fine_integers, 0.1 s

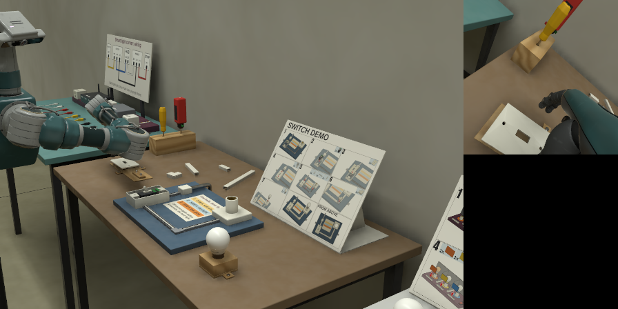R 482 202 47, -1 -1 -100, 100 5 -1, 88, tips 15 -5 125, 24 98 125, 6 99 125, -10 40 66, -21 39 60. Base. Camera -222 -1760 688, 49 81 -31, 85 -52 -1
48188,20211,4742,21644,22759,-172,8849,1501,-493,12470,2350,9841,12546,602,9870,12506,-1006,3971,6607,-2107,3918,5984,0,0,0

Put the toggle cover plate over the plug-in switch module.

48031,20844,4554,22016,22434,-105,8840,1487,-488,12501,2353,9759,12521,605,9928,12502,-1012,3970,6536,-2079,3920,6002,2,-5,-2
